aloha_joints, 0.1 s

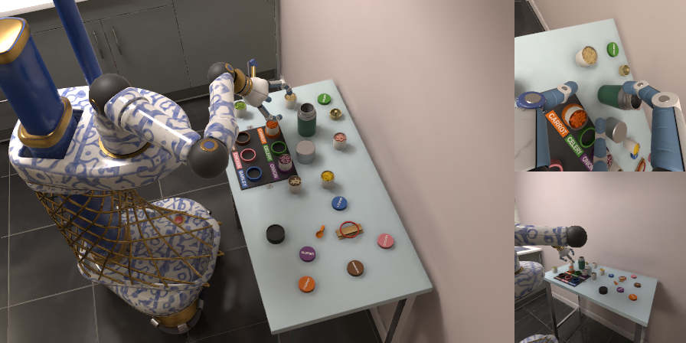R joints 37 91 79 138 40 -73 -39, 465 232 845, 57 34 -75, 76 -56 33, 75, tips 0 -46 146, 39 23 147, -39 23 147. Torso joints 527. Camera 634 -973 2139, -12 58 -80, 99 13 -6
[0.649, 1.587, 1.383, 2.412, 0.699, -1.267, -0.687, 0.53, 0.000, -0.046, 0.146, 0.039, 0.023, 0.147, -0.039, 0.023, 0.147, 0.527]

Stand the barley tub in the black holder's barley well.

[0.490, 1.607, 1.397, 2.237, 0.714, -1.209, -0.756, 0.53, 0.000, -0.045, 0.146, 0.039, 0.023, 0.147, -0.039, 0.023, 0.146, 0.527]
